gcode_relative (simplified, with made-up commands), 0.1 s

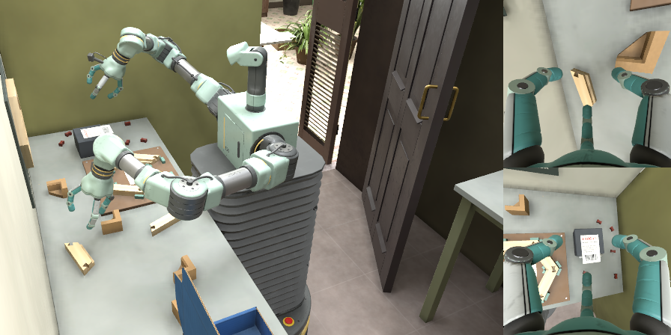R 459 -414 278, 53 -25 -81, -49 -87 -5, 83, tips 0 -49 147, 43 25 146, -43 24 146. L 609 71 106, 36 -8 -93, -85 -44 -29, 83, tips 0 49 147, 43 -25 147, -43 -24 146. Base. Camera 703 1248 1013, -40 -74 -55, -89 45 5

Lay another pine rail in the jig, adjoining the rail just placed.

T1 G91 G1 X0.0 Y0.0 Z0.0 A0.0 B0.0 C0.0 S83.0
T2 G91 G1 X7.8 Y9.5 Z-6.8 A1.5 B3.1 C-1.9 S82.2
